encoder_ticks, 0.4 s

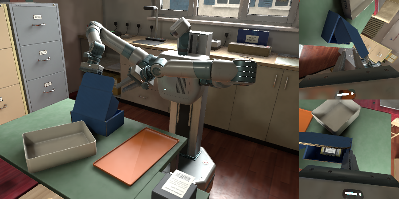R joints -21 119 30 131 90 -58 56, 541 -356 901, 51 5 -86, 8 -100 -1, 2. L joints 114 31 -99 115 -58 29 114, 510 -115 975, 2 -83 -55, 63 -42 66, 29. Torso joints 471. Base. Camera 1378 597 1401, -78 -49 -40, -54 84 3
1812,3402,2395,3538,3067,1390,2690,2,3349,2395,919,3357,1391,2373,3341,29,471,0,0,2048

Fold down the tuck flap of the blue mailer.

1813,3400,2395,3535,3075,1389,2684,0,3225,2453,970,3396,1431,2218,3338,29,471,0,0,2048
